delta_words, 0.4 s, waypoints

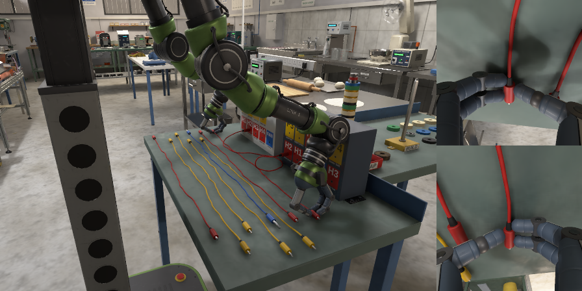R 251 478 674, 12 98 -15, 91 -5 40, 8, tips 0 -14 129, 12 11 131, -12 12 131. L -29 478 1348, -2 98 18, -93 5 -37, 9, tips 0 14 129, 12 -11 130, -12 -12 131. Base. Camera 1280, 0 37 93, 100 1 0

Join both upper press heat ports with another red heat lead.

R down 3 tipaway 0 close 8t500509495i500494497m500492496 L left 1 down 3 tipaway 0 close 9t500491495i500506497m500508496 B500500500
